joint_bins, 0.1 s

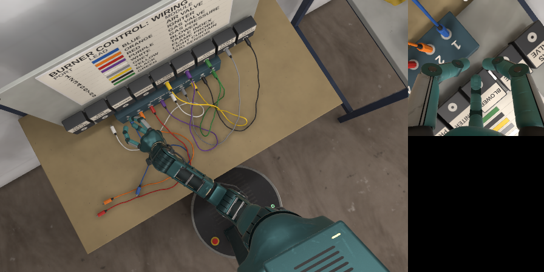R joints -26 6 101 -13 -76 -4, 564 198 136, 88 34 -33, 20 36 91, 24, tips 0 -20 153, 18 10 152, -18 10 153. Torso joints 756. Base. Camera 269 62 1281, 11 -6 -99, -51 -86 0

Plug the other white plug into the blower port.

125 122 125 134 143 147 42 128 128 128 128 128 128 128 128 128 128 128 128 128
